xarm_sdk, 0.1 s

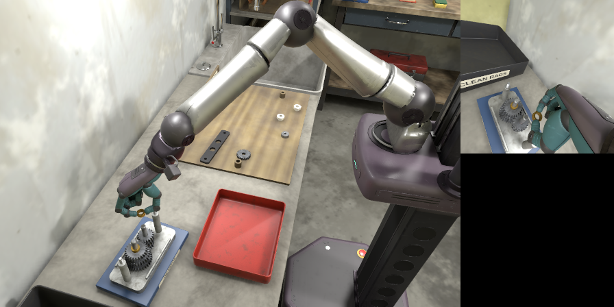R 660 329 1002, -8 16 -98, 91 42 0, 8, tips 17 30 106, 18 61 108, 7 44 68, -10 41 60, -22 41 55. Base. Camera 357 810 1697, 13 -72 -68, -98 -20 1
arm.set_servo_cartesian([660.3, 329.5, 1001.8, -180.0, -10.2, 115.1])
arm.set_gripper_position(67)
arm.move_thumb(17.4, 30.0, 106.3)
arm.move_index(18.2, 60.9, 107.9)
arm.move_middle(6.6, 44.3, 67.6)
arm.move_ring(-10.3, 41.0, 60.4)
arm.move_little(-21.8, 40.5, 55.0)
base.move(0.0, 0.0, 0.0)

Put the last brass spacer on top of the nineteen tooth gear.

arm.set_servo_cartesian([654.6, 342.4, 993.9, -180.0, -10.2, 115.1])
arm.set_gripper_position(42)
arm.move_thumb(17.1, 30.8, 105.7)
arm.move_index(18.3, 57.5, 106.7)
arm.move_middle(6.6, 44.3, 67.1)
arm.move_ring(-10.4, 41.2, 60.2)
arm.move_little(-21.4, 40.5, 55.2)
base.move(-0.2, 0.0, 0.0)
